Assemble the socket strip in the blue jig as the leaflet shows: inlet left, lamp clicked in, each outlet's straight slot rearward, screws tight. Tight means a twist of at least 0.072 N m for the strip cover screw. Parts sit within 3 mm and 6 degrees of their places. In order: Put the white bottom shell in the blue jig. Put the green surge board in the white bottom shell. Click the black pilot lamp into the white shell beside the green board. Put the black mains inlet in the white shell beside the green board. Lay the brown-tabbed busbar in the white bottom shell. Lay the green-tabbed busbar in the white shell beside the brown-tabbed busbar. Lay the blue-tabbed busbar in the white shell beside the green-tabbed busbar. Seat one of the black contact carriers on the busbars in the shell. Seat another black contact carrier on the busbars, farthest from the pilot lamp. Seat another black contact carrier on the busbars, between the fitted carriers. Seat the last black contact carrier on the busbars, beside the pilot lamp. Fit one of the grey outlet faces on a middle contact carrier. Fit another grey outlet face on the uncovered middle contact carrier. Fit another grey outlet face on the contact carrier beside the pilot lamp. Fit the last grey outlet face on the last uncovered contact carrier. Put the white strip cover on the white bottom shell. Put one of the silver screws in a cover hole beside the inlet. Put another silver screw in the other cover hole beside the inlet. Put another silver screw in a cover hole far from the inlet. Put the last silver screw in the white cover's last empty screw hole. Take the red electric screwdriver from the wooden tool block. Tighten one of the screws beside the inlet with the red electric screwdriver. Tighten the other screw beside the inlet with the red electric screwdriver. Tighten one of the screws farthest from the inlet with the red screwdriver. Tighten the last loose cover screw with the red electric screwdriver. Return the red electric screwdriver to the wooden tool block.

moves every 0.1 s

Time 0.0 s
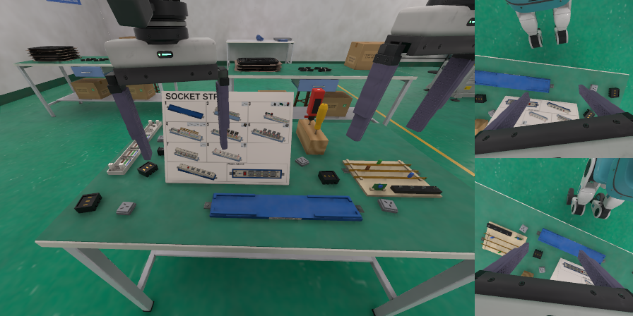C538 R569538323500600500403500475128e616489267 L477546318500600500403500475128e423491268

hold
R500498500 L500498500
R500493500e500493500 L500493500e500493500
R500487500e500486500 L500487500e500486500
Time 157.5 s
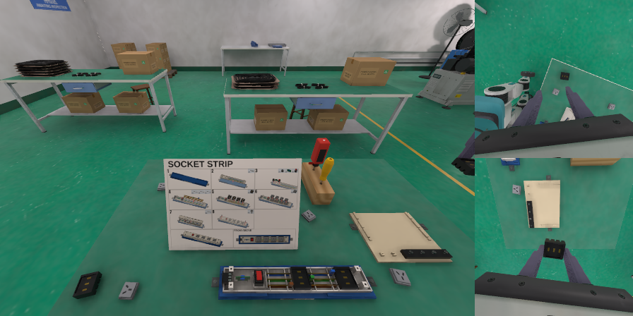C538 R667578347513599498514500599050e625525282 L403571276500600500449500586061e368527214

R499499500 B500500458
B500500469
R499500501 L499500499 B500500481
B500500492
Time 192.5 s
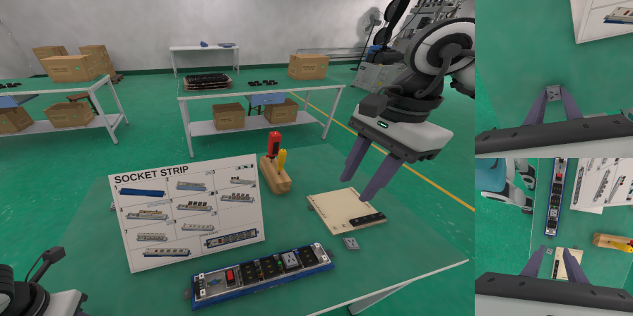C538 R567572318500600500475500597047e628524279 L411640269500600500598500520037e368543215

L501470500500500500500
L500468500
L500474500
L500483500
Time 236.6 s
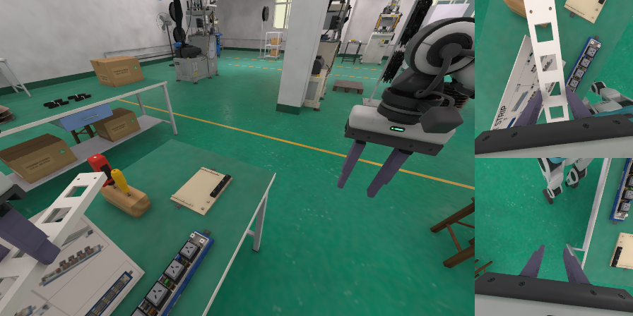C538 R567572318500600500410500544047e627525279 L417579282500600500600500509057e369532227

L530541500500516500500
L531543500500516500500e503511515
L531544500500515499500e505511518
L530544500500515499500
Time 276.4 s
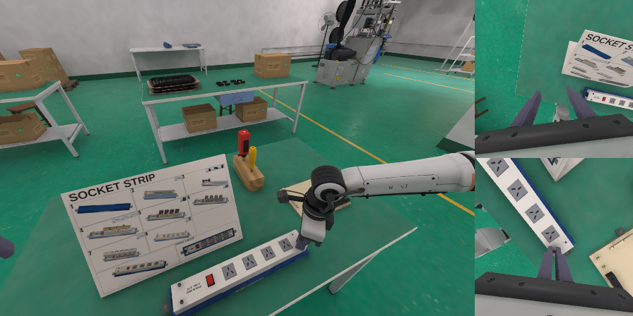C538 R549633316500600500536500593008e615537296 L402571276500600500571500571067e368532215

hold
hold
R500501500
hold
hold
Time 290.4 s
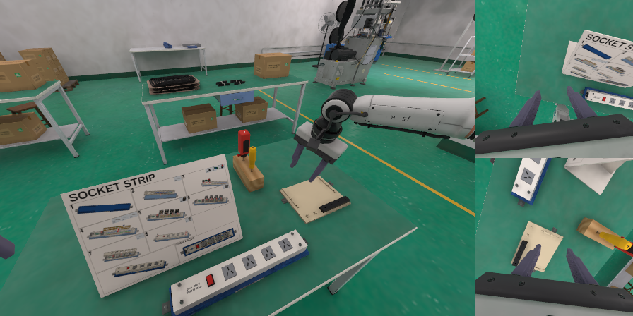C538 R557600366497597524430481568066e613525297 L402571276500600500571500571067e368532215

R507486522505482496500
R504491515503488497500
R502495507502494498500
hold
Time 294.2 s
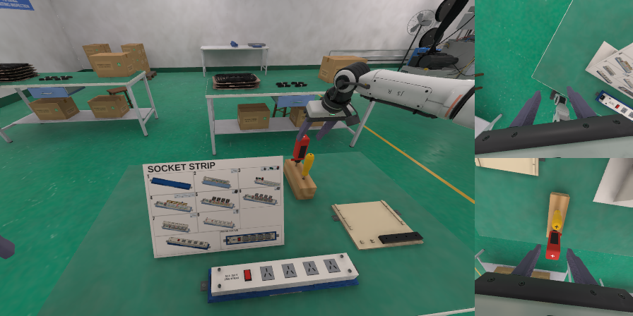C538 R569586396495591542401500489066e606525302 L402571276500600500571500571067e368532215

R500514506501499500500
R499524509
R498529512500499499500
R498531514500499499500
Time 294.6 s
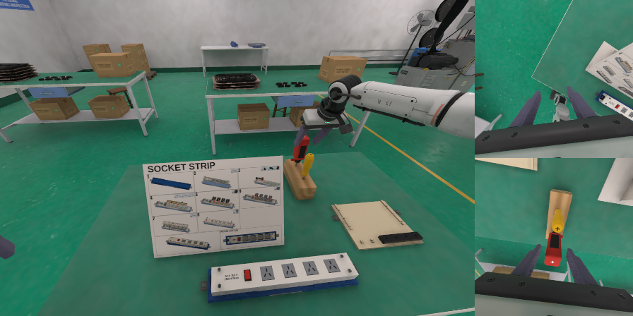C538 R568596400495591542401500488066e603529304 L402571276500600500571500571067e368532215

R499531513501499500500
R499527511501499500500
R499522510e489508506
R499518509e489505506
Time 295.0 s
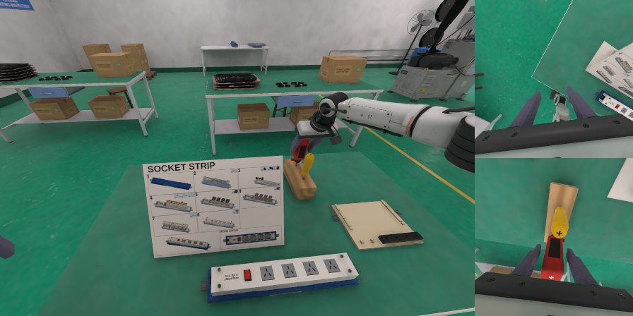C538 R567607405495591542401501487066e598534308 L402571276500600500571500571067e368532215

R499515507e491506505
R500511505e493507505
R500509504
hold
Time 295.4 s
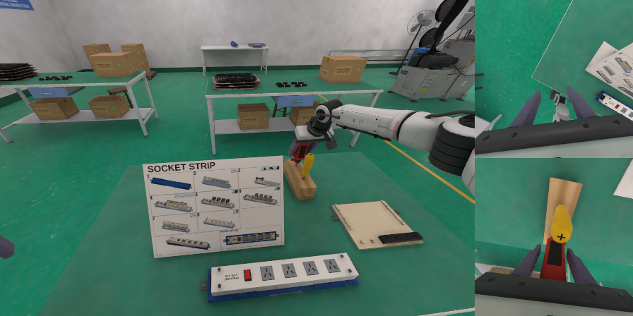C538 R567613408495590542401501487066e595537310 L402571276500600500571500571067e368532215

hold
R500500500
hold
R500500500500500500460
R499500500500500500460
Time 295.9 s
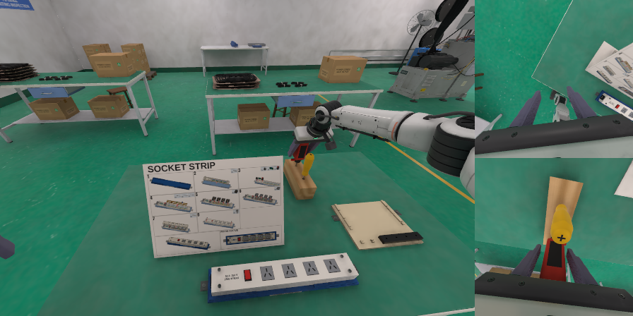C538 R567613408495590542401501487066e595537310 L402571276500600500571500571067e368532215

R500500500500500500460
hold
hold
R500500500500500500460
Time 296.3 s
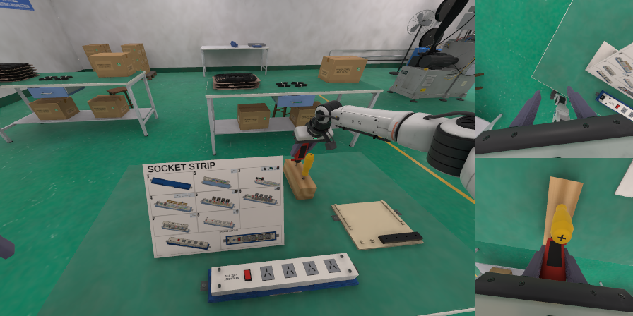C538 R567613408495590543401501487042e595537310 L402571276500600500571500571067e368532215

R500500500500500500490
R500500500500500500490
R500500500500500500490
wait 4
R500495500
R500490500
R499480500
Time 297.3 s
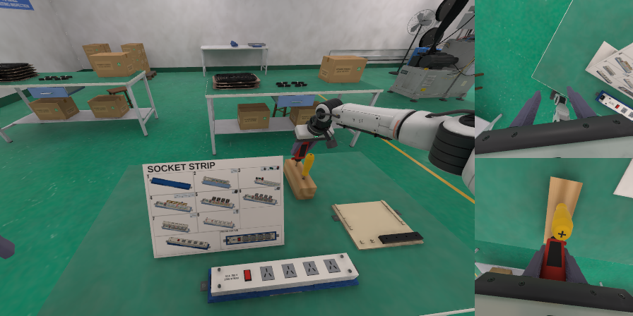C538 R567611408495590542401501487042e595536310 L402571276500600500571500571067e368532215

R499472500
R500467500
R500467499
R499466498
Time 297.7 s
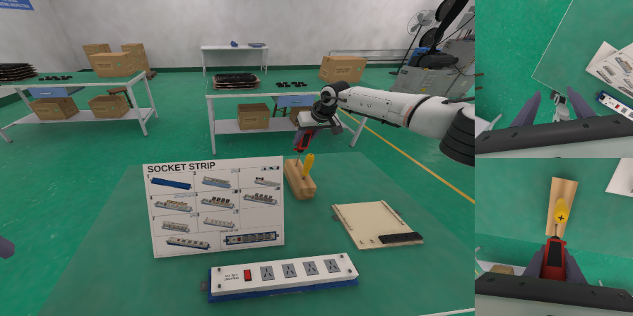C538 R567597408495590543401501487042e596531309 L402571276500600500571500571067e368532215

R499463497
R499457494500501500500
R498452491499502500500
R497449489499502500500
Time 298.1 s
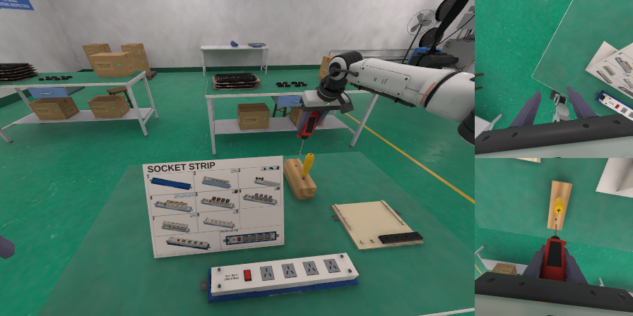C538 R567581405496591542401501488042e597524307 L402571276500600500571500571067e368532215

R497449487499503500500
R497453484499504500500
R495460479499504500500e505479490
R492472470499506501500e513484486
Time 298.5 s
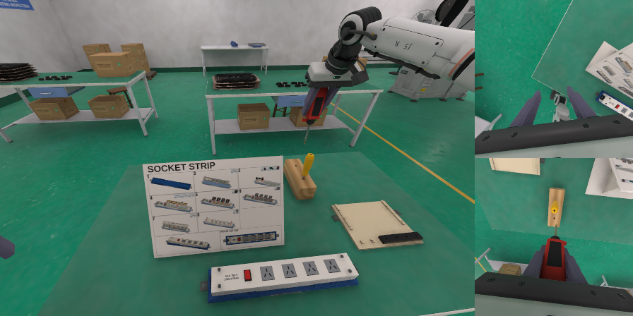C538 R565559397498591542400500494042e599514304 L402571276500600500571500571067e368532215

R489484460498508501500e518489484
R487494454498510500500e518493484
R485500451498511500500e516495486
R483505450497511501500e513497488
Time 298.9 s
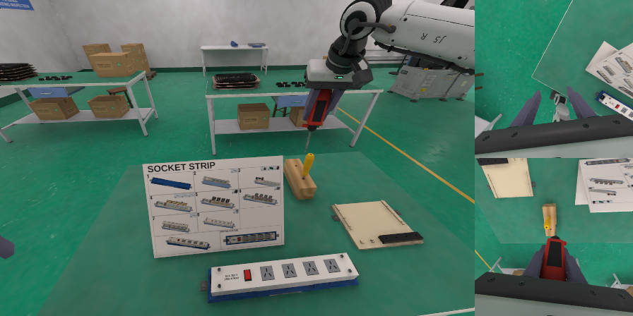C538 R559557377504592540400500510042e606511297 L402571276500600500571500571067e368532215

R481507450497511501500e508497492
R479510451498512501500e504496495
R478511452498512500500
R477512453498511500500
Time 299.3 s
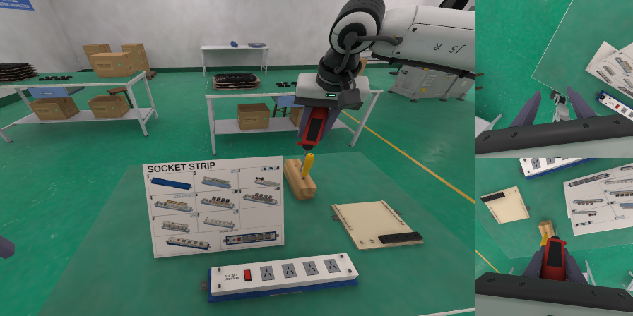C538 R550562355510592537404500527042e609509294 L402571276500600500571500571067e368532215

R475513455498511500500
R473516457498511501500
R472519458499511500500
R472521459499511500500e475489512
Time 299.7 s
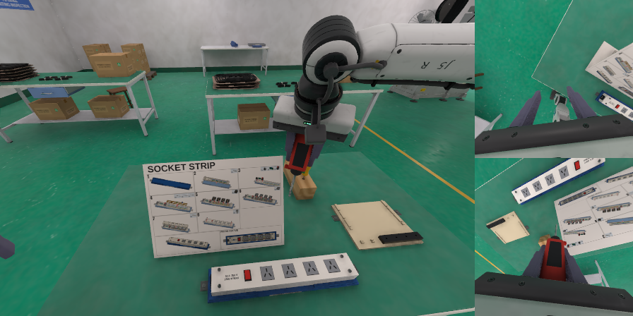C538 R539569337517592534410500543042e603506297 L402571276500600500571500571067e368532215

R471522460499511500500e470488513
R469521462499511500500e464490515
R468522462499511500500e458493516
R467521464500510500500e454494515
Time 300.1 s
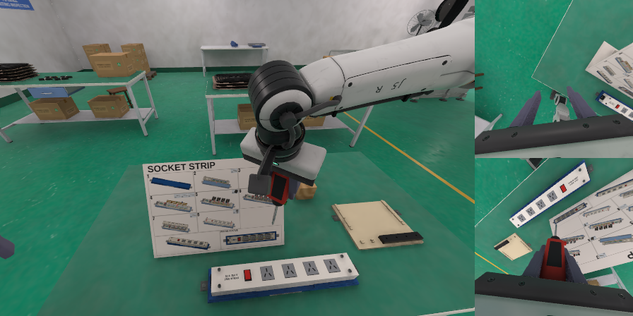C538 R526579320523592531418501557042e587502304 L402571276500600500571500571067e368532215

R467520465501510500500e450496513
R465520466500510500500e446498510
R464521467500510500500
R464520468501511500500
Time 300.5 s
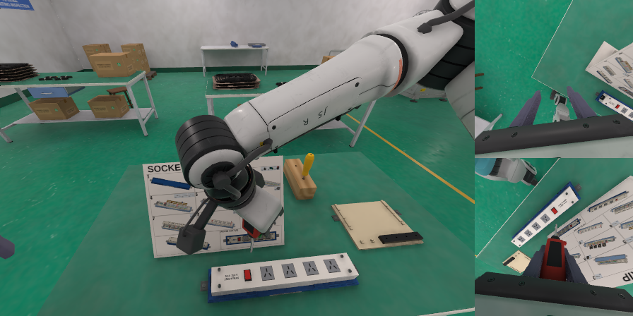C538 R511588305529592528428501569042e563501308 L402571276500600500571500571067e368532215

R463519470501510500500
R463519472501509500500
R466517475501509500500
R474513481501507500500
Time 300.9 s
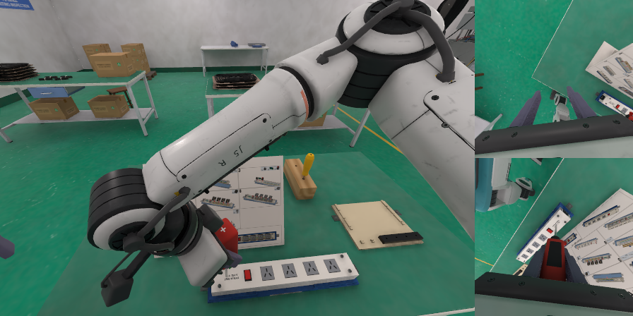C538 R496596293534591525439501579042e538506306 L402571276500600500571500571067e368532215

R483508488501504500500
R493503494
hold
R500499500
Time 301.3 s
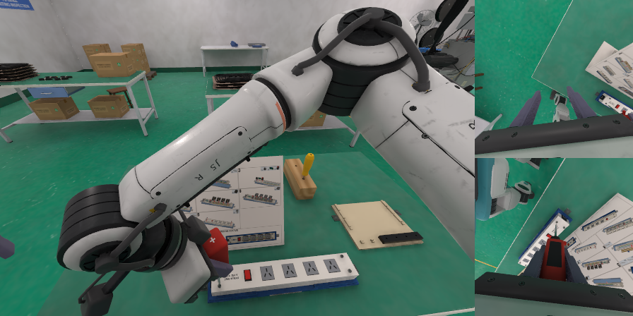C538 R493598291534591525441500580042e532507305 L402571276500600500571500571067e368532215

hold
hold
hold
R500502500
R499505501500501500500
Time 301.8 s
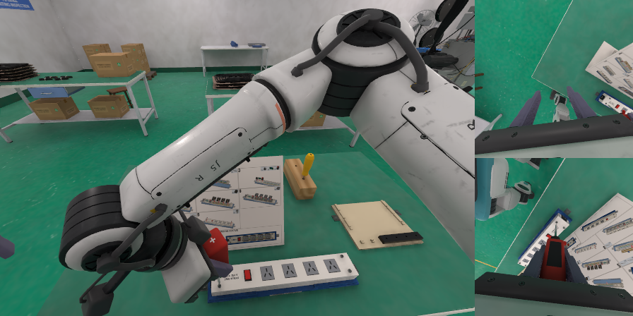C538 R493598291534591525440500580042e532508305 L402571276500600500571500571067e368532215

R499506500
R500506500
R500506500
R500506500
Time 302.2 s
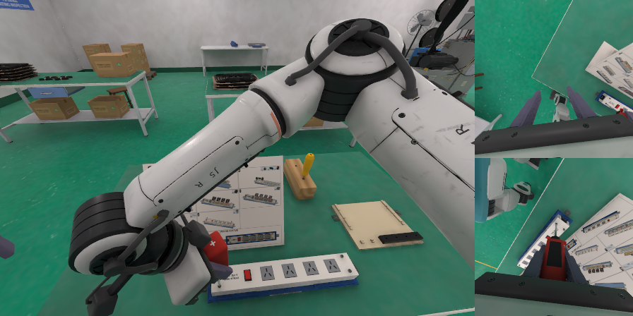C538 R493601291534591525441500581042e531509305 L402571276500600500571500571067e368532215

R500506500
R500507500
R500508501
hold
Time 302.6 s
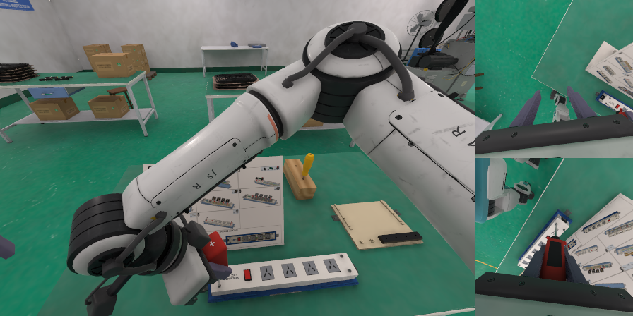C538 R492602291535590525441500581042e530510305 L402572276500600500571500571067e368532215

R501509501
hold
hold
hold
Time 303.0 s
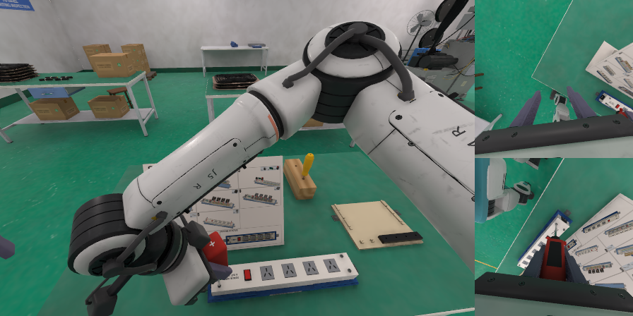C538 R492602291535590525441500581042e530510305 L402572276500600500571500571067e368532215

hold
hold
hold
hold
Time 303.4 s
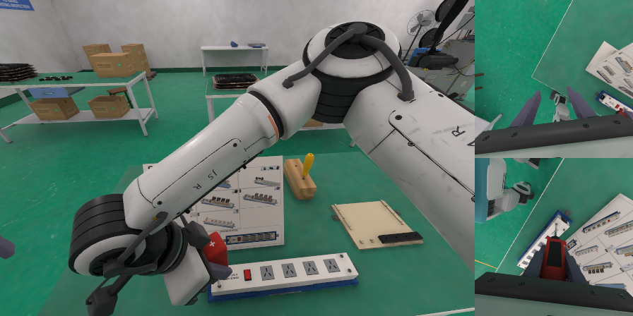C538 R492602291535590525441500581042e530510305 L402571276500600500571500571067e368532215

hold
R500508501
hold
R501508501
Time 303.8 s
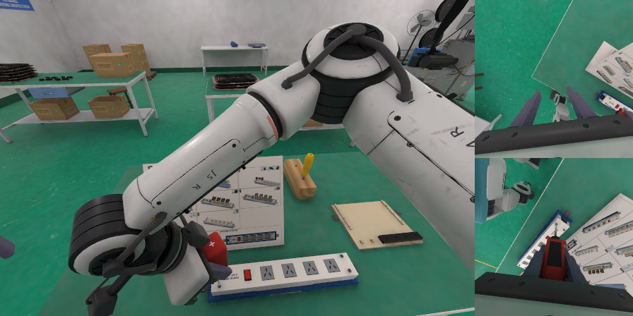C538 R492602291535590525441500581042e530510305 L402571276500600500571500571067e368532215

hold
hold
R500508501
hold
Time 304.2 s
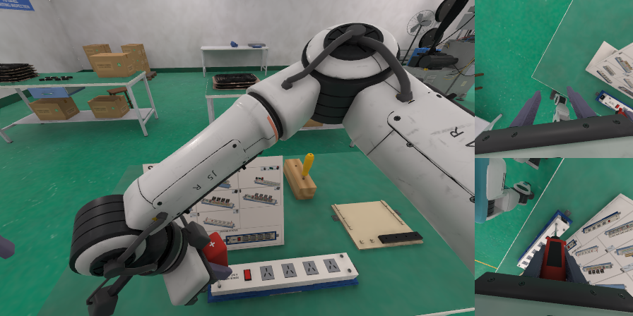C538 R492602291535590525441500581042e530510305 L402571276500600500571500571067e368532215

hold
hold
R501508501
hold
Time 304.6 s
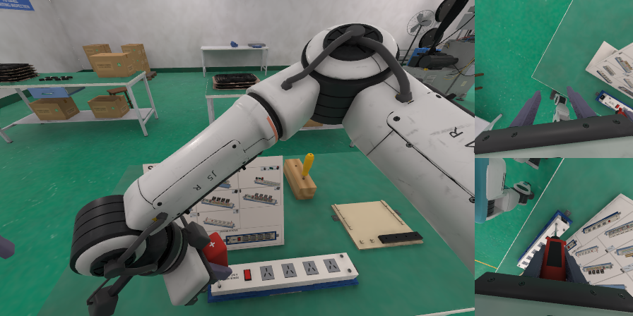C538 R492602291535591525441500581042e530510306 L402571276500600500571500571067e368532215

hold
hold
hold
hold
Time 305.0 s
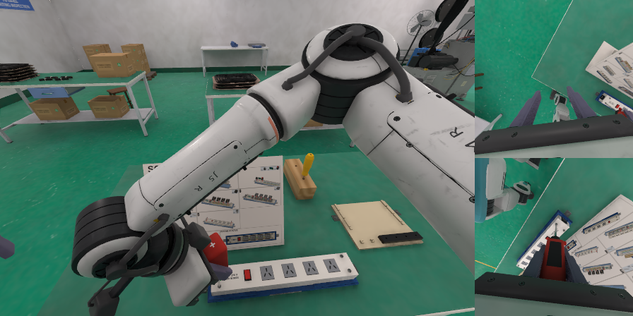C538 R492603291534591525440500580042e530510306 L402571276500600500571500571067e368532215

hold
hold
hold
hold
hold
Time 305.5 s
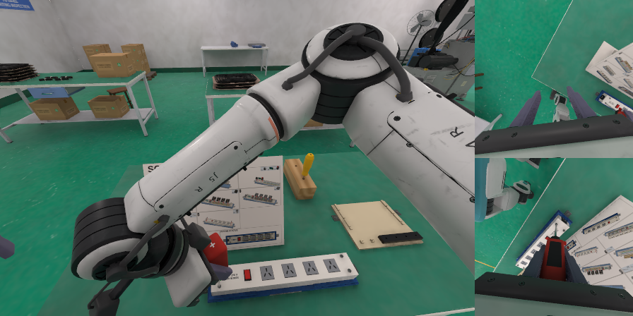C538 R492603291534591526439500580042e530510305 L402571276500600500571500571067e368532215

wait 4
R501505500
R500503500
R500501500
R500499500500500500500
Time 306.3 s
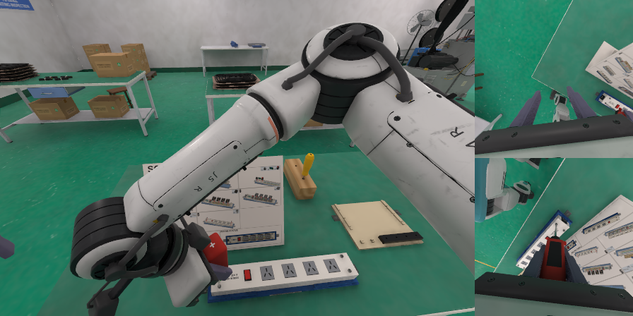C538 R492602291534591525440500580042e530510305 L402571276500600500571500571067e368532215

R500499500500497501500
R499498501500494501500
R499497501500493500500e500495498
R499496501500493500500
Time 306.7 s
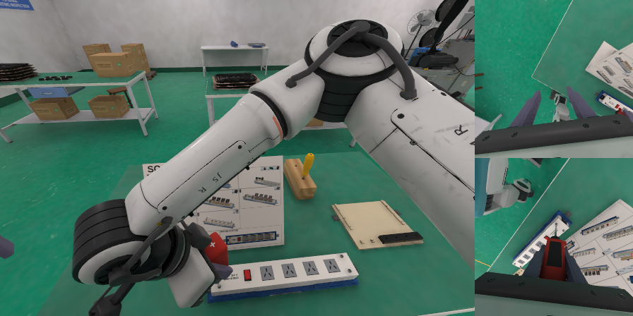C538 R492602291532591528434500575042e531509305 L402571276500600500571500571067e368532215

R500493500
R500490500
R500489499
R499490499
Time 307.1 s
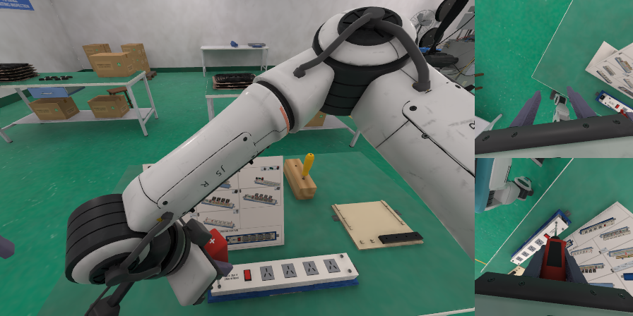C538 R492599291530591529432500573042e532507305 L402571276500600500571500571067e368532215

R500494500
hold
hold
R500500500500499500500
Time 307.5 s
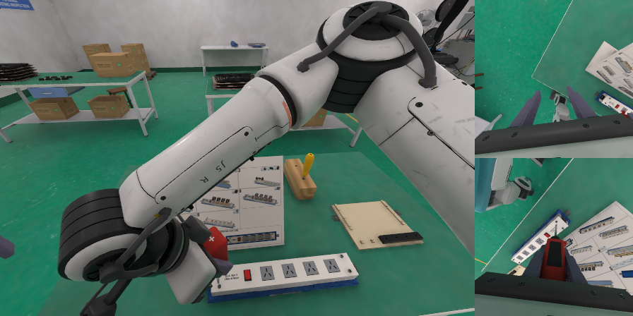C538 R492597291531591529432500573042e533506304 L402571276500600500571500571067e368532215

hold
hold
R500499504500502500500
R499499509500504500500
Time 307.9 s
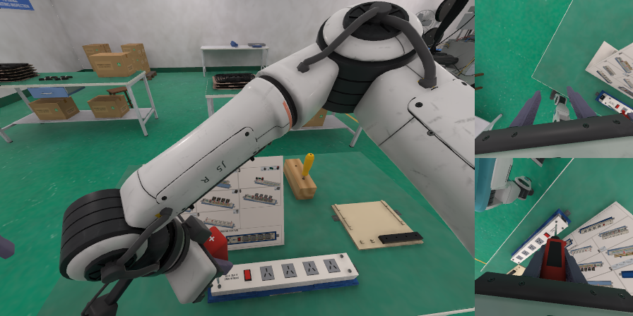C538 R492597292531591529432500573042e533507305 L402571276500600500571500571067e368532215

R499500515500506499500
R499500519500507499500
R499499517500506500500
R500499511501504500500
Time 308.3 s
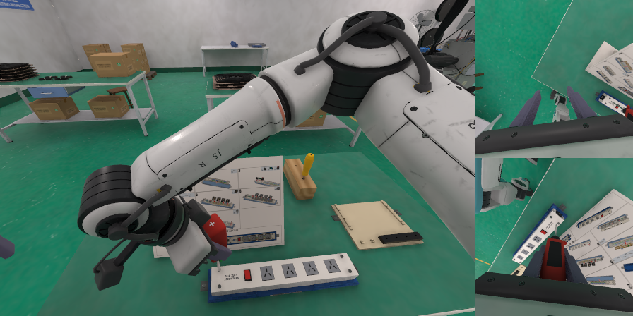C538 R492597299534591525439501579042e534508306 L402571276500600500571500571067e368532215

R500500505501502500500
hold
R500499500
hold
hold
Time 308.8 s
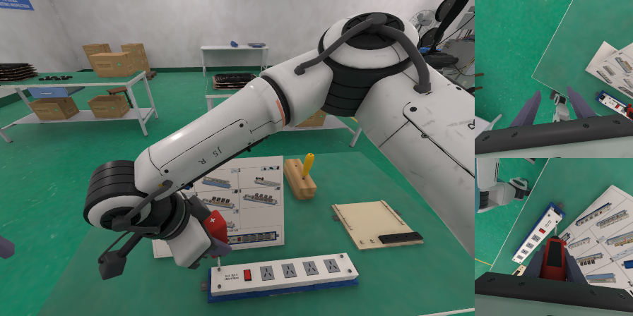C538 R492598301534590525440500580042e535508306 L402571276500600500571500571067e368532215

R499502499500501500500
R499505500
R500506500
R500506500500500501500
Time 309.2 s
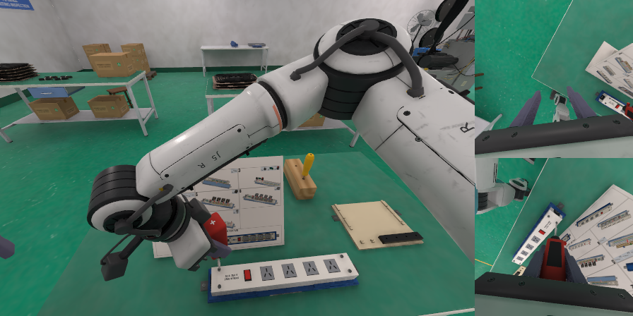C538 R492600301535590525441500581042e534509306 L402571276500600500571500571067e368532215

R499506499
R500506500
R500506500
R500507500
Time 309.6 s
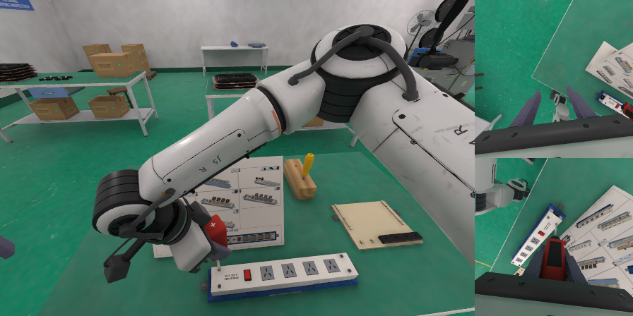C538 R491602301534591525441500581042e534511307 L402571276500600500571500571067e368532215

hold
R501508500
hold
R501508501
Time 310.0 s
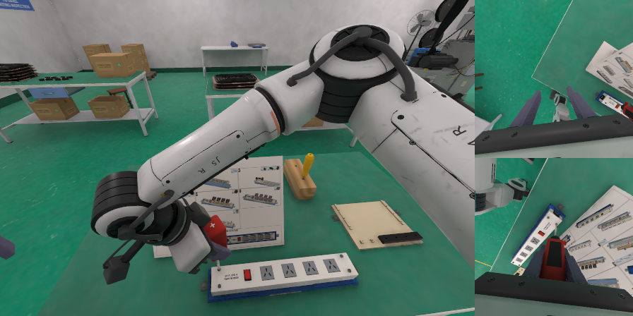C538 R491602301534590525441500581042e533511307 L402572276500600500571500571067e368532215

hold
hold
hold
hold
